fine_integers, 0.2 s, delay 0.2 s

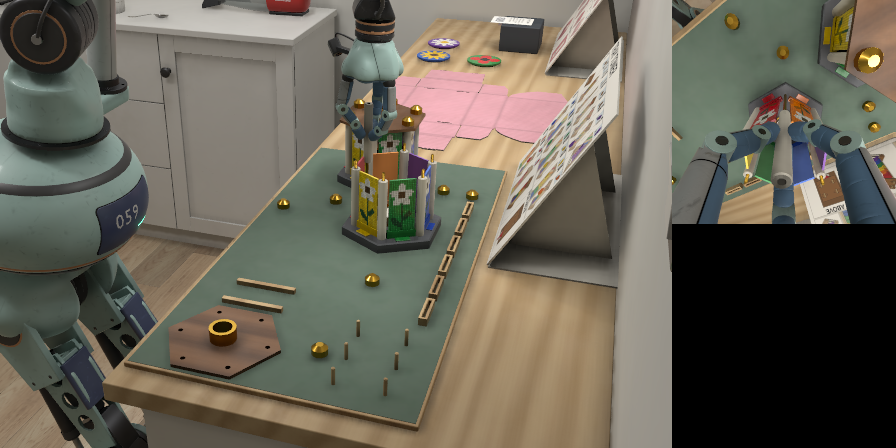R 435 153 166, -3 0 -100, 87 49 -3, 9, tips 0 -13 147, 11 6 146, -10 5 146. Base. Camera 767 -1017 634, -28 84 -46, 95 32 0
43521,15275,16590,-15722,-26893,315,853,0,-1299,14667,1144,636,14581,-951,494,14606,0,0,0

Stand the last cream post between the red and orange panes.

43503,15233,9398,-15724,-26897,310,0,0,-426,14267,254,80,14090,-118,-261,14024,-10,24,0
